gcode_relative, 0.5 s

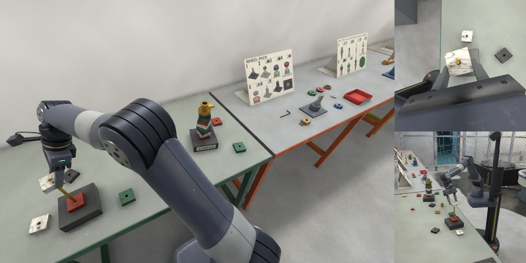R 407 496 216, -26 40 -88, 87 49 -3, 54. Base. Camera 20 135 705, 69 -18 -70, -25 -97 0

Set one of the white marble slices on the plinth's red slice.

G91 G1 X-2.4 Y1.1 Z-27.6 A-0.6 B-2.3 C0.1 S43.8
